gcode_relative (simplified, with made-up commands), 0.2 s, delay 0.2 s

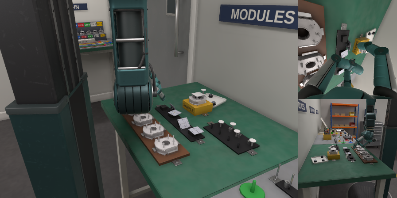R 145 278 82, 58 27 -77, 80 -1 60, 55, tips 0 30 106, 34 19 152, -33 19 152. Base. Camera 122 -511 429, -1 91 -42, 100 0 -2

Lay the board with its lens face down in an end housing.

G91 G1 X6.1 Y1.1 Z0.1 A-4.5 B-1.8 C11.5 S54.5
